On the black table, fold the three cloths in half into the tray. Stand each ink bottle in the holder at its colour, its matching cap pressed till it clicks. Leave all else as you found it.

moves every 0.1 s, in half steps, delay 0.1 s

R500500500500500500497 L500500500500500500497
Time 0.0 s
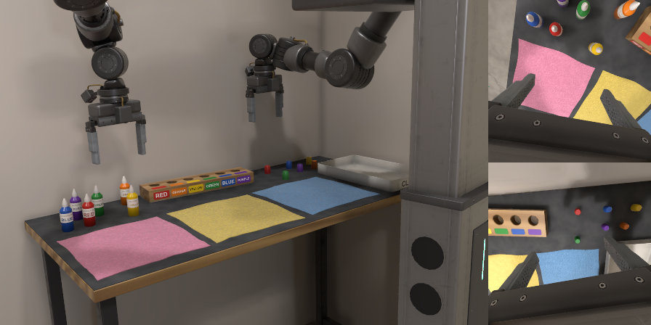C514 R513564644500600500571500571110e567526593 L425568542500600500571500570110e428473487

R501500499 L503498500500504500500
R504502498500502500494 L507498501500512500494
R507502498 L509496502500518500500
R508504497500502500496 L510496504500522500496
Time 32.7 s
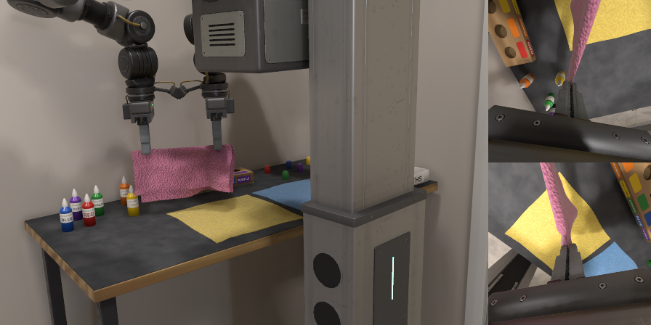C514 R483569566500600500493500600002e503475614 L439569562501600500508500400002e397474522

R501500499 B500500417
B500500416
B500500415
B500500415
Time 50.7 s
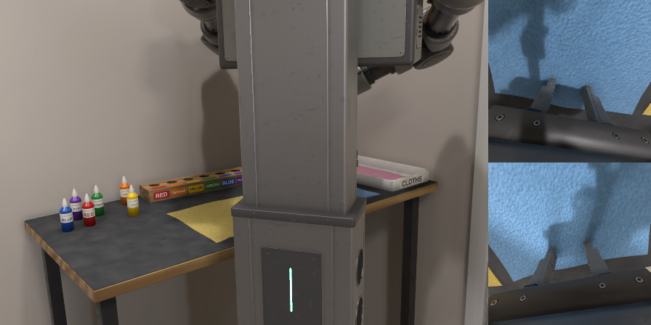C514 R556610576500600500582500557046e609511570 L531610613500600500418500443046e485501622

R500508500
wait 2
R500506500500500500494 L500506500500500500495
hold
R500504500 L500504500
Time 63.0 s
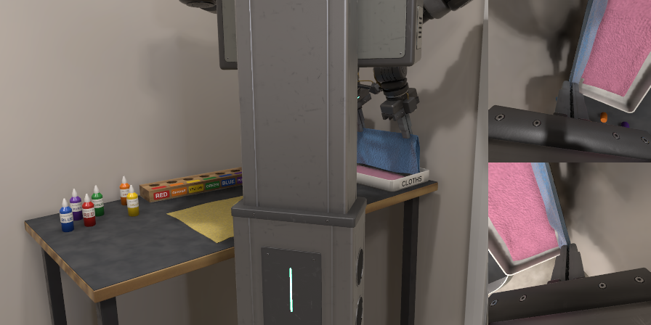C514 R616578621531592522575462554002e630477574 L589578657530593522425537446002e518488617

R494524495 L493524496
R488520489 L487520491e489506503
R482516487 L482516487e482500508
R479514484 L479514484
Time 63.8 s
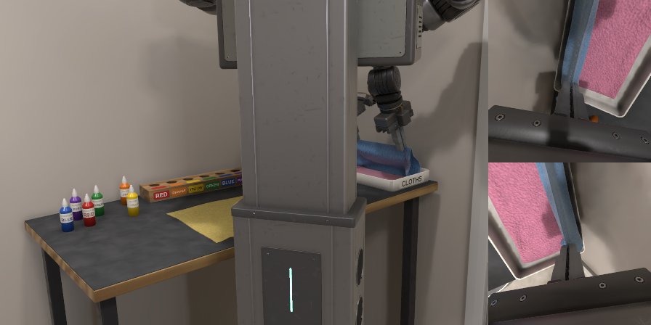C514 R610586617530593522575463555002e626483574 L584586653530593522425537445002e512491618

R479520484497500503500 L479520484
R481520485 L479520484499500501500
R481520485500500503500 L481520485500500503500
R481520485500500503500 L482522487499500504500
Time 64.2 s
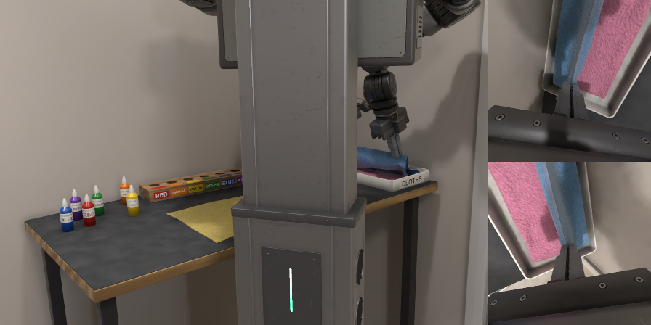C514 R606591614529594520576465555002e625487574 L580591649529594521425535444002e509493619

R482522487497500503500 L482522487497500503500
R484522488497500503500 L482522487497500503500
R484522488497500503500 L484520488
R484520488 L485520489499500501500
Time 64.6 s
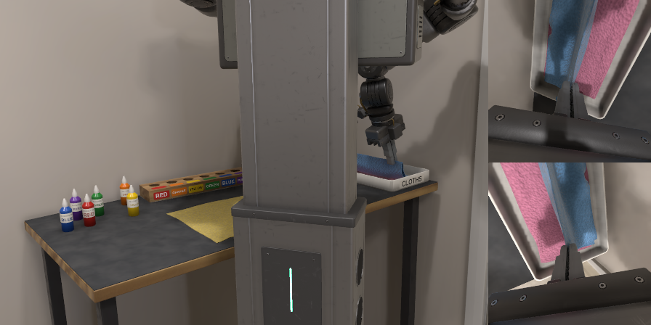C514 R602595611527594519576467556002e623491574 L576595647526594519424533444002e507496619

R485520489497500503500 L485522489497500503500
R487520491 L485522489
R487522491497500503500 L488520489497500503500
R488520492 L490518491
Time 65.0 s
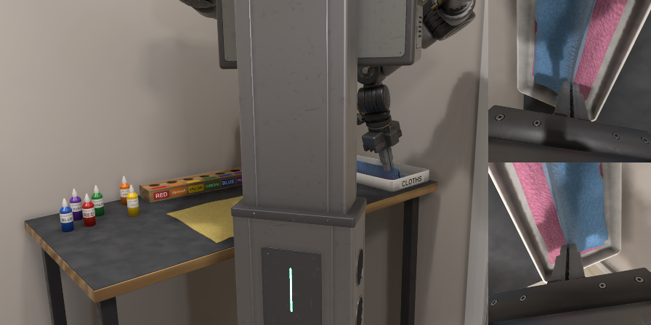C514 R599599609525595518577469556002e622494573 L573600644525595518423531443002e506499618

R490518491500500503500 L490516493500500503500
R491516492 L490516493500500503500
R491516492499500501500e492506500 L491516492499500501500
R491514495 L493514493
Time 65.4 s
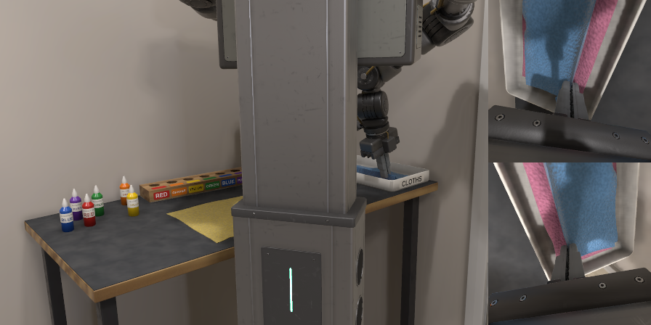C514 R597604607524596517577471556002e621497573 L571603643523596517423529443002e506501618

R493510496499500501500 L491512495499500501500
R497506497
L499502499
hold
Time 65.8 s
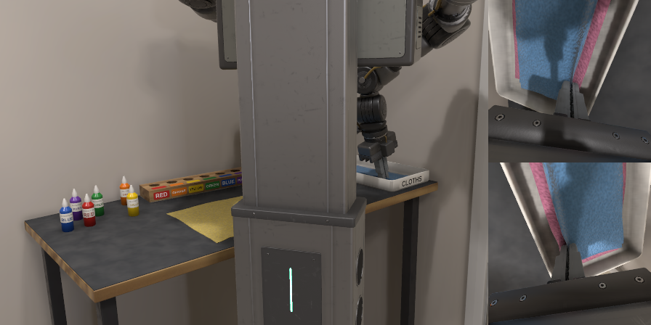C514 R595606606523596516578472557002e619498573 L569606642522596516423528443002e505502618

hold
hold
R499500499500500500514 L500502500500500500514
hold
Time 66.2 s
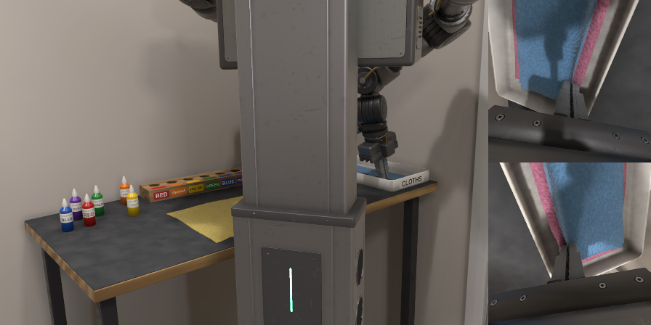C514 R595606606523596516578472557002e619499573 L569606642522596516423528443002e505502618

hold
hold
hold
hold
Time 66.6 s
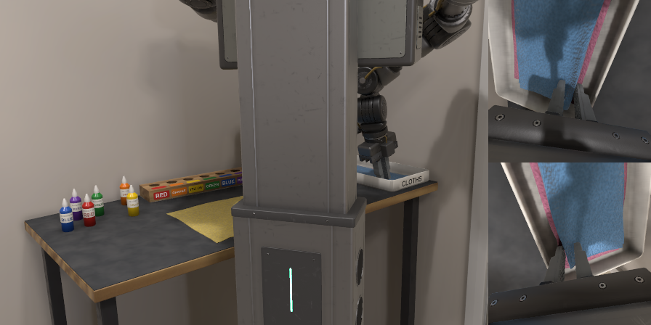C514 R595606606523596516578472557016e619499573 L569606642522596516423528443016e506502617

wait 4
R497488497499498501500 L494488497499498501500
R491476495497498503500 L488474492497498503500
R490466493496500504500 L487466491497500503500
R487464491496500504506 L487464488496500504506e492466512
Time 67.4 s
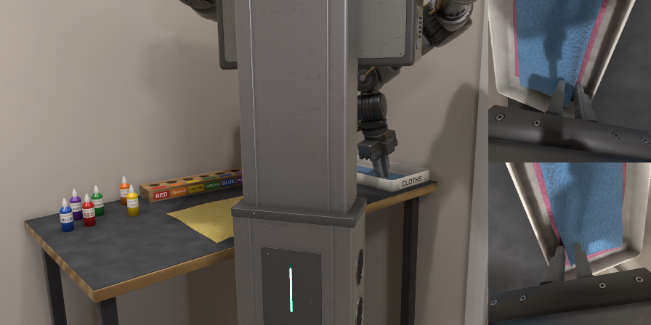C514 R594604606522596516577473557016e620497573 L568604641521596516423526442016e504501618

R485464489497500503500 L488464489496500504500
R485466489499500504514 L487464491496500504514
R485470489497500506500 L485468489
R487472491 L487472491497502503500
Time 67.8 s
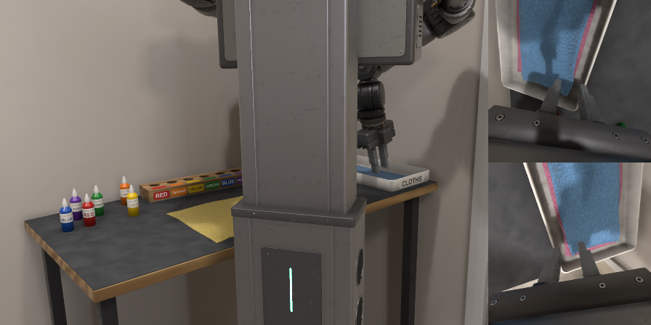C514 R592596604519597514578477558030e622492573 L566596639518597513422523442030e502494621

R491482495 L493484493
L497494497
hold
hold
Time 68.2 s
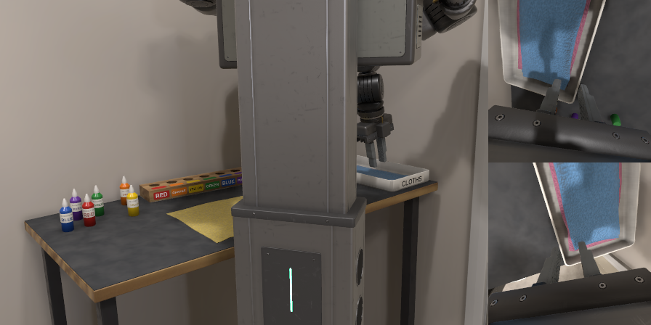C514 R590593602517598513579478558030e623490574 L564593638517598512421521442030e500491622

R500500489499498501504 L495500487499496501504
R498500479497494503508 L490500472499494501508
R497502468497490503500 L485502457499490504500
R495502458496488504507e517496496 L482502446497488506504
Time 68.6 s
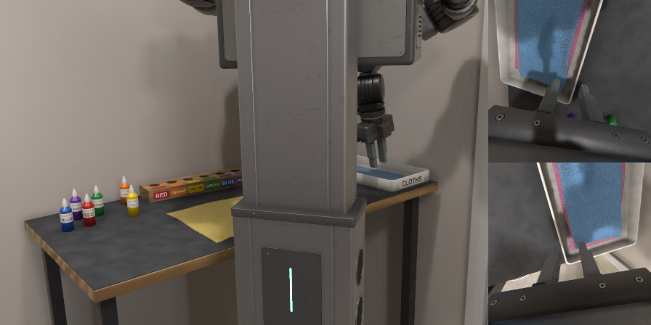C514 R590593601516598512578480560035e624490573 L563593635516598512422520440038e500492622

R495502446496484504500 L477502433496484504500
R495502441495482506504 L474502425495482506504e494504500
R493504434495482506500 L472502415495480506500
R491504430493480505500 L470502408493480507500
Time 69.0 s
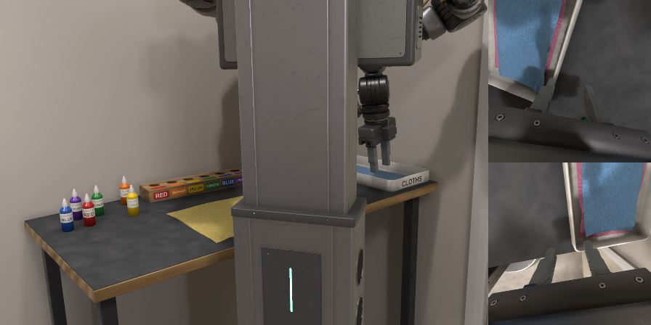C514 R588593590511599511571484568046e629489572 L558593622512599511429516432046e498493622

R491504427492478506500 L469504404492480506500
R491504427492478506500 L469504401492478506500
R490504428492480506500e514508494 L472504401492478506500e518520489
R490502431493480505500e507506495 L472504404492480506500e525520488
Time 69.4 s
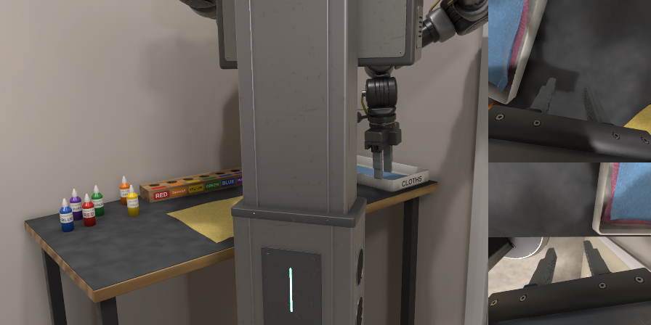C514 R587594575506600508561490579046e634492570 L552594602506600508440510421046e499497621

R491502435493480505500e504510496 L472504409493480505500e525522485
R492504438493482505500e504512496 L476504413493480505500e533512487
R491504445492484503500e500512497 L480502424493484505500e538500488
R492502452493486502500 L483502436494486503500e532502489
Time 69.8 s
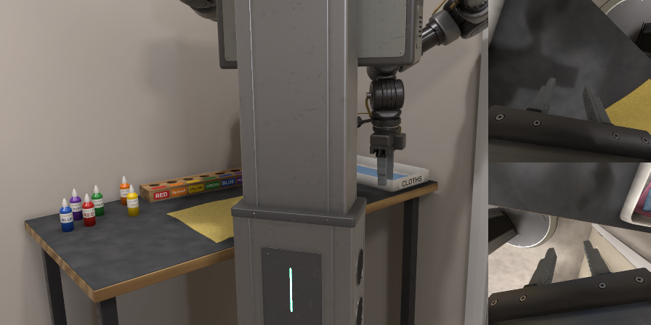C514 R584595562502600503549496587046e635493569 L546595583502600503452504413046e504501618

R494500465496488502500 L486502450494488503500
R496500475496492502500 L488502462496492502500
R497500486 L493500480
L498500493
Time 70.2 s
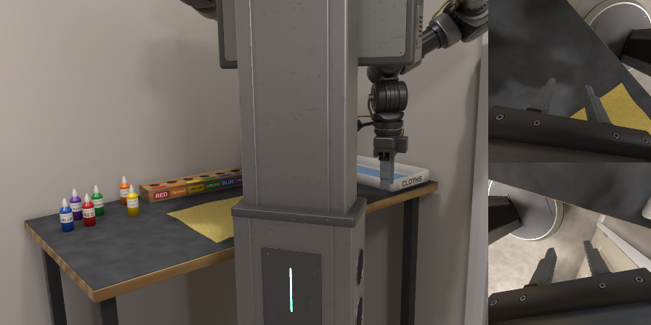C514 R583595554500600500541500591046e634495569 L543595572500600500459500409046e509502616

hold
hold
hold
B500500504
B500500513
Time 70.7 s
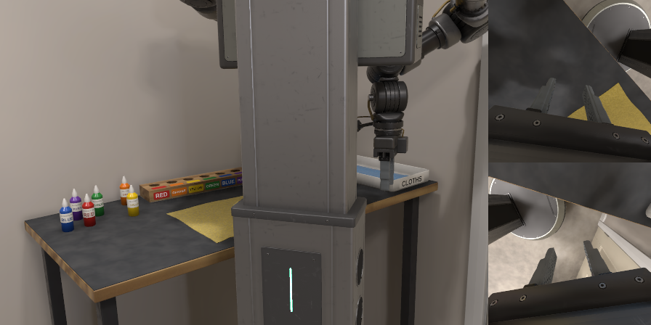C514 R583595553500600499541501591046e634496569 L543595571500600500459500409046e509502616

R500500500 B500500524
B500500534
R497500500 B500500542
L497500500 B500500550
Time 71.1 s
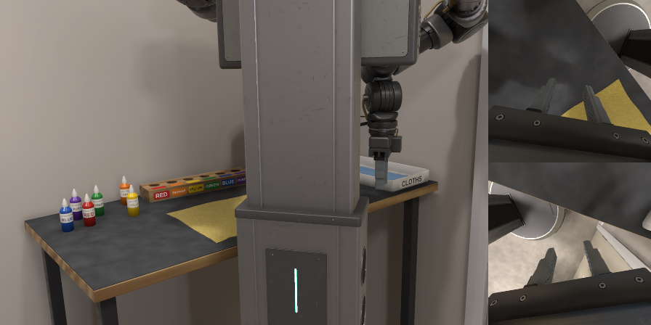C514 R579595556500600499535501594046e629496575 L538595572500600500465500406046e501502614

R499500501500498500500 B500500557
B500500563
L499500499500498500500 B500500569
R499500499 B500500574
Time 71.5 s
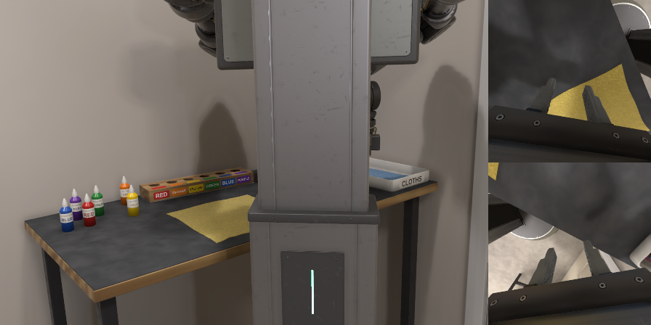C514 R567595563500600499518501598046e613496590 L524595571500600500481500402046e481502607

B500500577
B500500579
B500500579
B500500579
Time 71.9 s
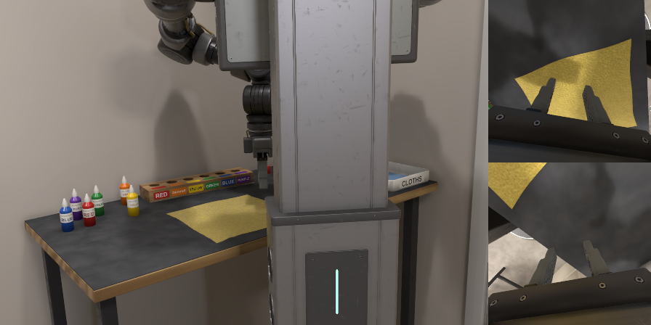C514 R549595570500600499495501600046e588496606 L505595567500600500506500400046e455503592

B500500579
B500500575
B500500571
B500500567
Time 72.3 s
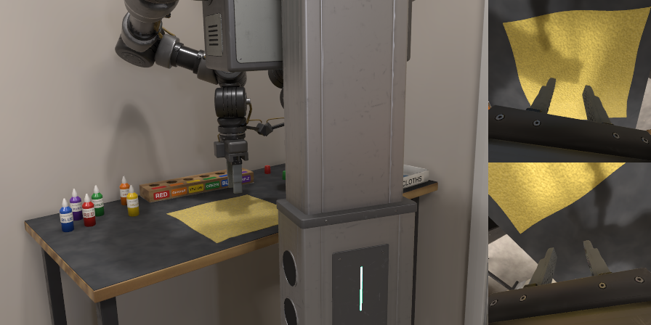C514 R530595571501600499471501596046e559496616 L488595559500600500529500404046e434503571

B500500562
B500500555
B500500547
B500500539
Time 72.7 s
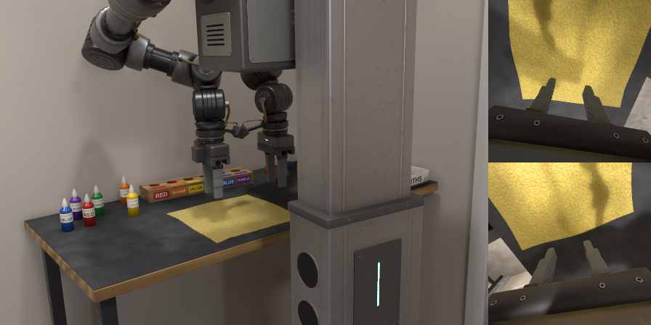C514 R515595569501600499454501589046e535496619 L476595549500600500547500412046e420503551

L501500501 B500500530
R503500500 B500500520
B500500510
R503500503 L501498501500502500500
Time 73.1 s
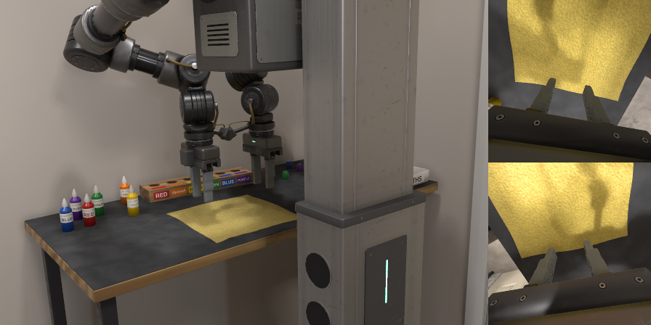C514 R508595567501600500445501584046e523496619 L471595544500600500555500417046e415503540

hold
L501500501
hold
hold
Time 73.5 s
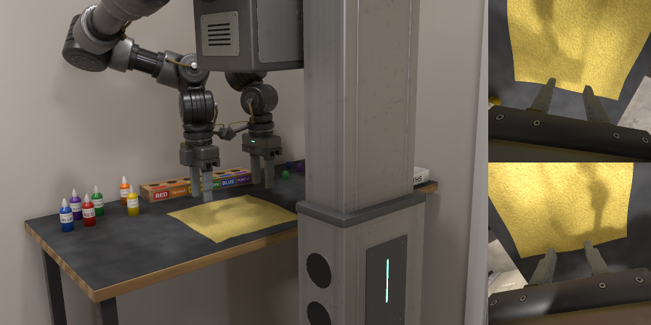C514 R508595568501600500445501583046e523496619 L471595544500600500555500416046e415502540

hold
R500510500 L499510499
R499520499 L500520497
R498530496 L498530496
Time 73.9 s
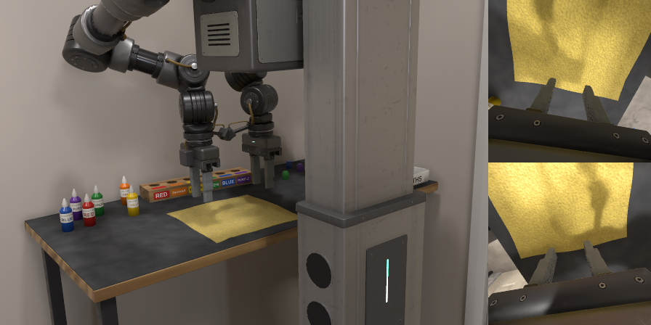C514 R508596568501600500445501583046e523496619 L471596544500600500555500416046e415503539

R497536497501500501500 L498536496
R498540496 L498540496500498500500
R497540494 L498540493
R497534497 L498534496
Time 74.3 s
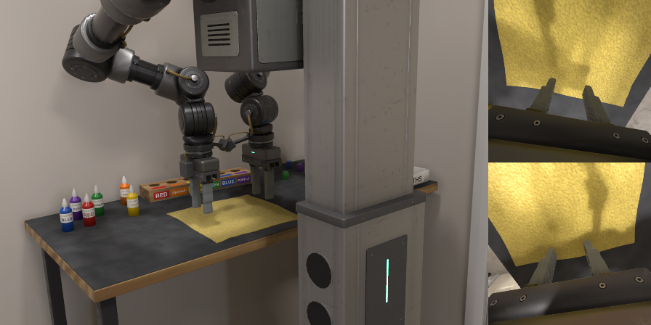C514 R507603567501600500445500583046e524502618 L471603543500600500555500417046e415509537

R499524499e513526495 L498526496
R499514499 L499514499
hold
hold
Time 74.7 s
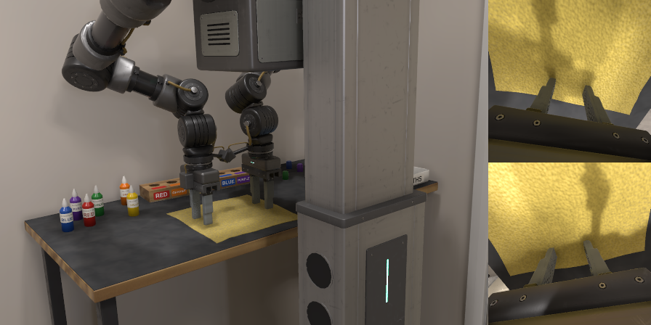C514 R507609567501600500445500583046e526508616 L470609542500600500555500417046e416513535

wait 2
R501500499 L500500500
R501502499 L500502500
R501504499 L501504499
R500504500 L501504499
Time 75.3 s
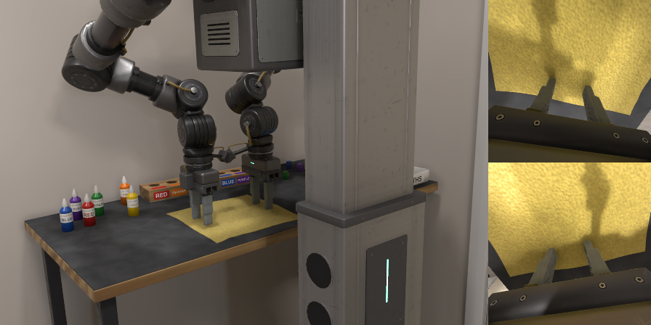C514 R507609566500600500445500583046e526508616 L470609542500600500555500417046e415513534

R500504500 L500504500
R500504500 L500506500
R500506500 L500506500
R499506501 L500506500
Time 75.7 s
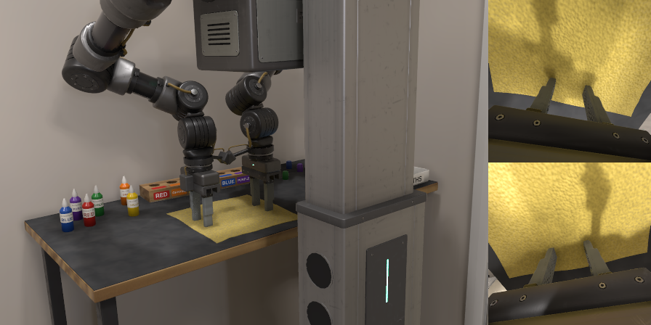C514 R507610566500600500445500583046e526509616 L470610542500600500555500417046e416513534

hold
hold
R499506501500498500494 L500506500500500500494
L500504500
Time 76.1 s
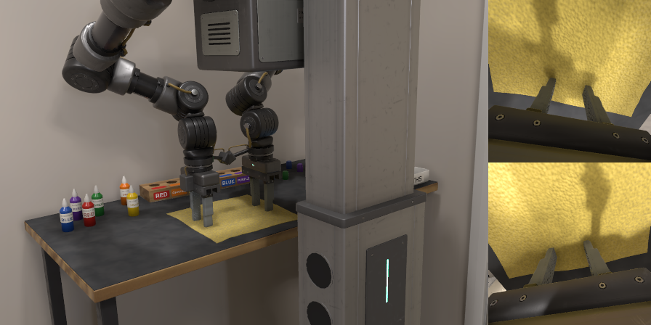C514 R507610566500600500445500583046e526509616 L470610542500600500555500417046e416513534

R499504501
hold
R500504500500500500495 L500504500500500500495
hold
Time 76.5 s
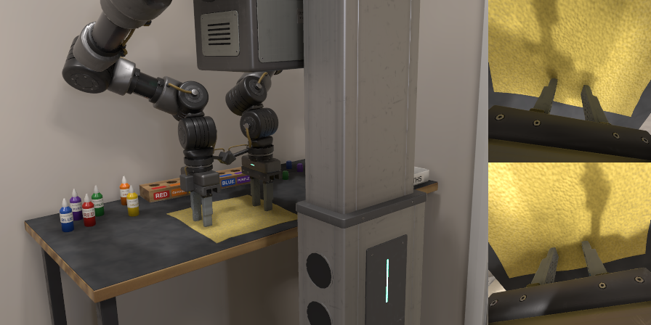C514 R507610566500600500444500583037e526509616 L470610542500600500555500417037e416513534

R500504500500500500494 L500504500500500500495
hold
R500504503500502500495 L500504500500500500494
hold
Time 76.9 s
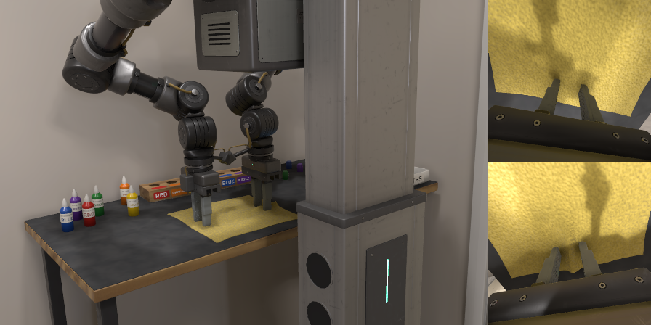C514 R507610566500600500444500583027e526509616 L470610542500600500555500417027e416513534

R501504501500500500495 L500504500500500500495
hold
R501504501500500500495 L500504500500500500495
hold
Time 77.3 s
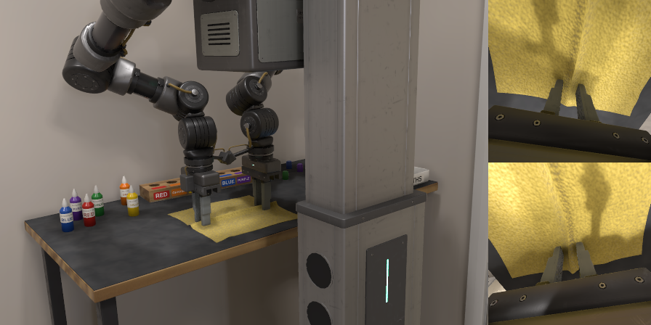C514 R507610566500600500444500583018e526509616 L470610542500600500555500417019e416514534

R500506500500500500494 L500506500500500500494
hold
R499504501500500500496 L499504501500500500496
hold
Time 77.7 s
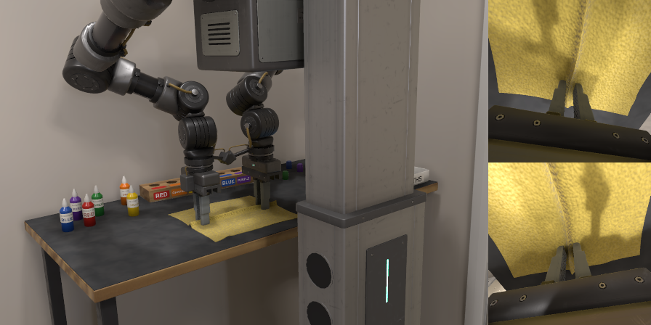C514 R507610566500600500444500583010e526509616 L471610542500600500555500417010e416514534

R500504503500500500497 L499504501500498500497
hold
R501506501500500500495 L500504500500500500495
hold
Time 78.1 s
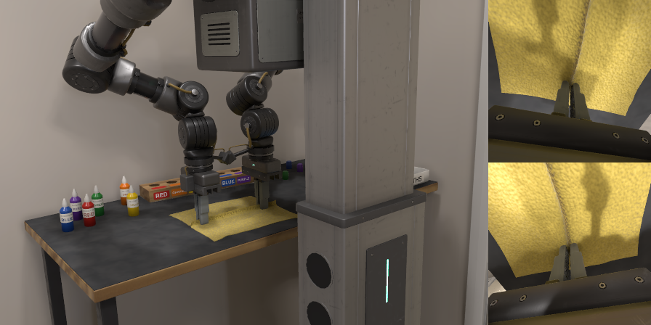C514 R507610566500600500444500583002e526509616 L470610542500600500556500417002e416514534

R500504503 L500506500
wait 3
R500498503 L500500500
R500492503 L500492500
R499484501 L500484500
R500476500 L499476499
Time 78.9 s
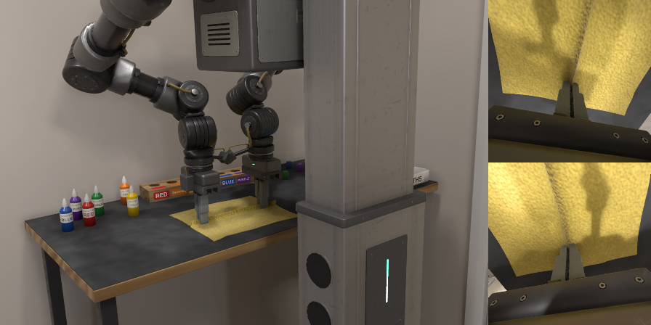C514 R507609567500600500444500583002e526508616 L470609542500600500555500417002e416513534

R500470500 L500470500
R500468500 L499466501
R499464501 L499464501
R499460501 L499460501
